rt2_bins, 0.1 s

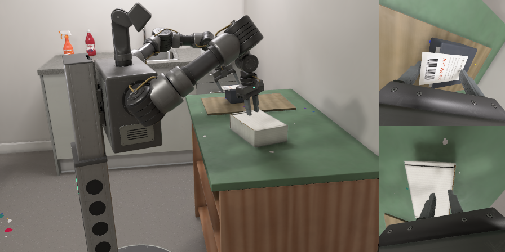R 549 -62 135, 16 2 -99, -95 -28 -16, 30. L 690 468 92, 42 -7 -91, 89 -16 42, 90. Base. Camera -176 -1429 652, 29 89 -35, 94 -33 -4

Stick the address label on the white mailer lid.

0 132 124 131 126 127 154 202 128 128 133 128 128 128 47 128 128 128
